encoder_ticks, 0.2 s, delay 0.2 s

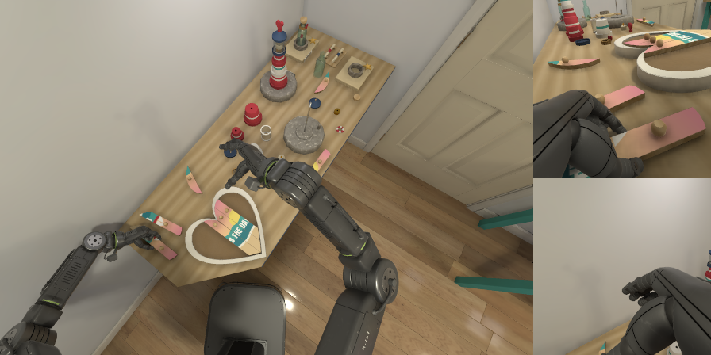R joints 67 33 -42 102 76 -63 60, 556 -16 1268, -12 77 -62, 97 21 7, 81, tips 13 -10 103, 18 89 104, 3 90 105, -11 90 102, -24 88 86. L joints 3 58 -26 79 115 -55 -45, 395 329 832, -29 -47 -83, -85 52 0, 16, tips 13 -19 104, 12 -59 105, 5 -36 58, -8 -34 52, -17 -33 47. Torso joints 818. Base. Camera 339 -142 1792, 34 5 -94, 6 -100 -3
2814,2426,1566,3210,2912,1326,2734,81,13,-10,103,18,89,104,3,90,105,-11,90,102,-24,88,86,2088,2711,1748,2946,3358,1426,1534,16,13,-19,104,12,-59,105,5,-36,58,-8,-34,52,-17,-33,47,818,0,0,2048

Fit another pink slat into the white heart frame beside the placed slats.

2813,2428,1566,3213,2912,1327,2735,81,13,-10,103,18,89,104,3,90,105,-11,90,102,-24,88,86,1896,2868,1837,3149,3458,1622,1637,2,13,-30,101,14,-46,102,5,-36,55,-8,-34,49,-17,-33,45,819,0,0,2048
